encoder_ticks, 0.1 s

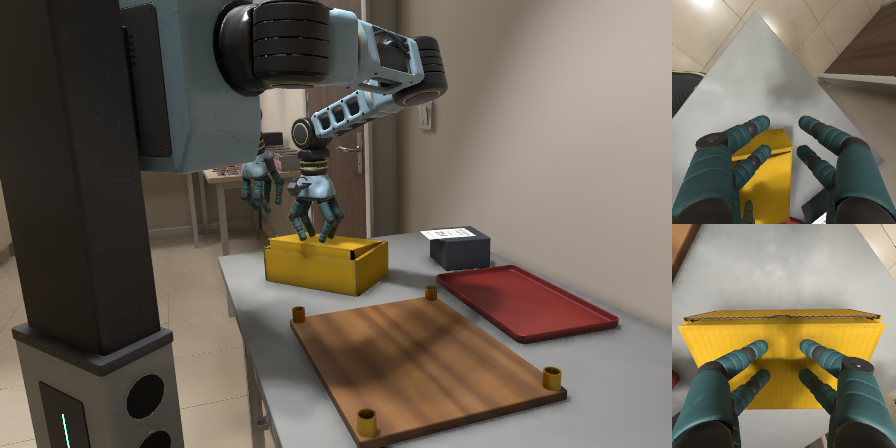R joints 86 15 -109 92 85 -70 -14, 426 -4 115, 0 0 -100, -6 100 0, 32, tips 18 -24 131, 19 24 131, -19 24 131, -19 -24 131. L joints 104 45 -125 112 75 -58 -106, 486 189 156, 26 1 -97, 96 5 26, 29, tips 19 23 131, 19 -22 131, -19 -22 131, -19 23 131. Torso joints 782. Base. Camera -457 -640 401, 81 54 -24, 54 -84 -4
3023,2216,812,3095,3013,1248,1885,32,18,-24,131,19,24,131,-19,24,131,-19,-24,131,3237,2565,624,3317,2897,1390,841,29,19,23,131,19,-22,131,-19,-22,131,-19,23,131,782,0,0,2048

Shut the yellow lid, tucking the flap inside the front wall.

3001,2208,798,3081,2991,1267,1888,32,18,-25,131,19,24,131,-19,24,131,-19,-25,131,3236,2564,625,3315,2899,1388,839,29,19,22,131,19,-22,131,-19,-23,131,-19,22,131,782,0,0,2048
